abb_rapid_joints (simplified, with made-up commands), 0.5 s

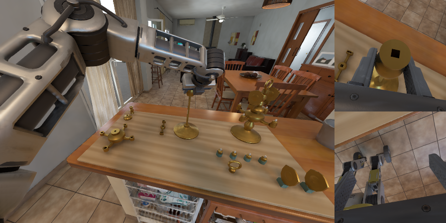R joints 121 72 -96 119 -70 105 -130, 340 -300 217, 0 0 -100, 0 -100 0, 110. L joints 124 10 -121 82 -104 75 97, 612 101 246, 69 33 -64, 43 -90 0, 39. Torso joints 472. Base. Head 20 31. Camera 124 31 428, 80 30 -52, 35 -94 0
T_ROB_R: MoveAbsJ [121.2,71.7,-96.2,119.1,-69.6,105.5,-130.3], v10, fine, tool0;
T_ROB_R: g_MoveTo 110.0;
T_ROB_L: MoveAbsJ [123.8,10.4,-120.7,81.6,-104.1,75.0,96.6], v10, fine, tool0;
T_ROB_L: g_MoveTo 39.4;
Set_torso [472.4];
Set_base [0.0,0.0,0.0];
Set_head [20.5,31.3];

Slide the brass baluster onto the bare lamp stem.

T_ROB_L: MoveAbsJ [116.5,9.6,-124.5,84.5,-111.7,71.9,105.9], v200, fine, tool0;
T_ROB_L: g_MoveTo 29.2;
